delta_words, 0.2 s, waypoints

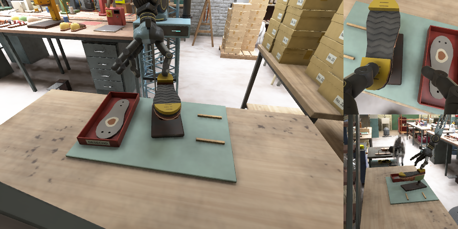R -75 268 600, 7 80 -60, -100 2 -9, 79, tips 0 -53 176, 30 125 157, 0 49 178, -30 125 157. Camera 458, 1 62 78, 100 -1 0

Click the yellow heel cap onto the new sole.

R right 5 up 12 tipleft 3 close 3t500501501i500500500m500498500r500500500
